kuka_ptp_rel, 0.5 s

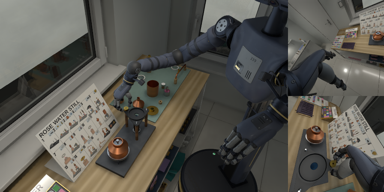R joints 29 34 -25 87 43 -71 10, 587 -257 174, -14 10 -98, 97 21 -12, 34, tips 15 22 124, 23 71 125, 6 71 125, -10 40 66, -21 39 59. L joints 49 78 -10 128 83 -99 40, 410 350 521, 0 0 -100, -100 0 0, 96, tips 15 12 123, 21 -106 124, 4 -106 125, -13 -107 122, -28 -104 102. Torso joints 800. Base. Camera 810 645 1077, -26 -70 -66, -94 33 2

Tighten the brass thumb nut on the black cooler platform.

R: PTP_REL {A1 0.22, A2 -0.23, A3 -0.14, A4 -0.18, A5 -0.16, A6 -0.04, A7 0.08}
R: GRIP(34.1)
R: SET_middle({middle_x 0.1, middle_y 1.1, middle_z 0.0})
